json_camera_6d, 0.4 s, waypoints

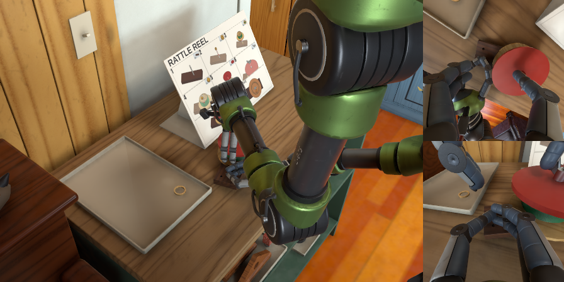R 57 93 1249, -86 1 51, 40 -62 68, 0, tips 0 -4 144, 12 4 146, -12 4 144. L 54 17 1227, 0 75 67, 17 -66 74, 72, tips 0 43 146, 12 -45 147, -12 -46 147. Base. Camera 941, 0 -75 -67
{"right": {"position": [0.057, 0.093, 1.249], "rotation": [-0.320, -0.786, -0.528, 0.401, -0.618, 0.677], "gripper": 0.000, "thumb": [0.000, -0.004, 0.144], "index": [0.012, 0.004, 0.146], "middle": [-0.012, 0.004, 0.144]}, "left": {"position": [0.054, 0.017, 1.227], "rotation": [-0.986, -0.112, 0.124, 0.167, -0.657, 0.735], "gripper": 0.072, "thumb": [0.000, 0.043, 0.146], "index": [0.012, -0.045, 0.147], "middle": [-0.012, -0.046, 0.147]}, "base": [0.000, 0.000, 0.000]}

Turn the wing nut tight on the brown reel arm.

{"right": {"position": [0.058, 0.104, 1.256], "rotation": [-0.338, -0.790, -0.511, 0.399, -0.612, 0.682], "gripper": 0.000, "thumb": [0.000, -0.003, 0.144], "index": [0.012, 0.003, 0.146], "middle": [-0.012, 0.004, 0.145]}, "left": {"position": [0.073, -0.002, 1.249], "rotation": [-0.986, -0.110, 0.121, 0.164, -0.656, 0.737], "gripper": 0.076, "thumb": [0.000, 0.047, 0.146], "index": [0.012, -0.045, 0.147], "middle": [-0.012, -0.046, 0.147]}, "base": [0.000, 0.000, 0.000]}
